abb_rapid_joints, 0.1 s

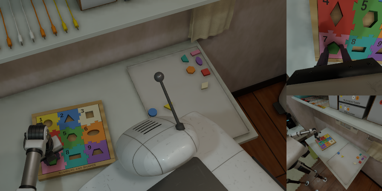R joints -88 94 91 125 86 85 -33, 599 161 42, 2 -5 -100, -7 -100 4, 36. Torso joints 538. Base. Camera -118 264 1426, 45 -34 -83, -60 -80 1
MoveAbsJ [-88.3,93.9,91.0,125.2,85.8,84.6,-32.5], vmax, fine, tool0;
g_MoveTo 36.2;
Set_torso [538.2];
Set_base [0.0,0.0,0.0];

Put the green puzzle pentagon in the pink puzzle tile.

MoveAbsJ [-88.3,93.8,91.4,125.2,86.3,84.3,-32.6], vmax, fine, tool0;
g_MoveTo 35.8;
Set_base [-0.1,0.0,0.0];
